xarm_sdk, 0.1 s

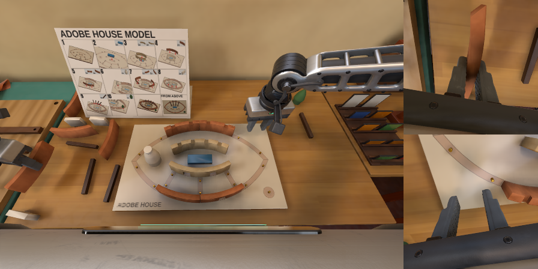R 400 -174 96, 7 1 -100, -11 99 0, 34. L 276 484 79, 0 0 -100, -11 -99 0, 13. Base. Head 0 58. Camera 109 0 514, 53 0 -85, 0 -100 0
right.set_servo_cartesian([399.5, -173.8, 96.0, 179.9, 3.9, -173.7])
right.set_gripper_position(260)
left.set_servo_cartesian([276.2, 483.9, 78.9, -179.7, 0.0, -6.4])
left.set_gripper_position(103)
base.move(0.0, 0.0, 0.0)
head.move(0.0, 58.0)

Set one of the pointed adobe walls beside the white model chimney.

right.set_servo_cartesian([413.5, -231.6, 82.9, 180.3, 2.8, -175.3])
left.set_servo_cartesian([284.8, 455.4, 99.1, -179.8, 0.0, -22.9])
left.set_gripper_position(0)
base.move(-0.1, 0.0, 0.0)
